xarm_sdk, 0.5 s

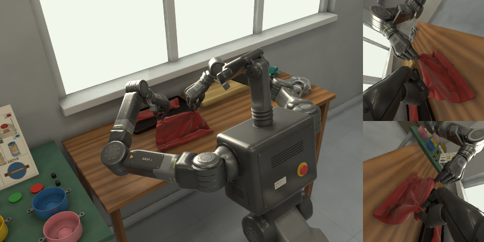R 563 -72 110, 27 -1 -96, 3 100 0, 0, tips 15 40 123, 17 55 124, 7 45 63, -11 43 56, -22 42 51. L 583 95 123, 27 -2 -96, 5 100 0, 0, tips 15 -40 124, 16 -55 125, 7 -44 67, -10 -42 60, -22 -41 54. Base. Camera -550 696 937, 71 -44 -55, -56 -82 -6
right.set_servo_cartesian([563.2, -72.0, 109.8, 180.0, 15.5, 178.1])
right.set_gripper_position(0)
right.move_thumb(15.5, 39.6, 122.9)
right.move_index(16.6, 55.0, 124.4)
right.move_middle(7.0, 45.0, 62.9)
right.move_ring(-10.5, 42.6, 56.1)
right.move_little(-22.2, 42.1, 50.9)
left.set_servo_cartesian([582.7, 94.8, 122.5, -179.8, 15.7, 177.2])
left.set_gripper_position(0)
left.move_thumb(15.2, -40.0, 123.6)
left.move_index(16.2, -55.2, 125.1)
left.move_middle(6.7, -43.6, 67.3)
left.move_ring(-10.1, -41.7, 59.9)
left.move_little(-21.8, -40.7, 54.3)
base.move(0.0, 0.0, 0.0)

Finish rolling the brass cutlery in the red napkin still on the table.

right.set_servo_cartesian([523.8, -74.0, 120.7, 179.9, 19.1, 176.9])
right.set_gripper_position(4)
right.move_thumb(15.9, 45.0, 120.9)
right.move_index(17.4, 49.2, 122.3)
right.move_middle(6.9, 45.2, 63.5)
right.move_ring(-10.2, 42.8, 56.3)
right.move_little(-21.8, 42.2, 50.7)
left.set_servo_cartesian([540.7, 96.4, 134.3, -179.6, 19.1, 177.3])
left.move_thumb(15.3, -42.8, 122.8)
left.move_index(16.7, -52.9, 124.5)
left.move_middle(6.7, -43.8, 66.8)
left.move_ring(-10.1, -41.7, 60.0)
left.move_little(-20.9, -40.7, 53.6)
base.move(-0.1, -0.1, 0.0)
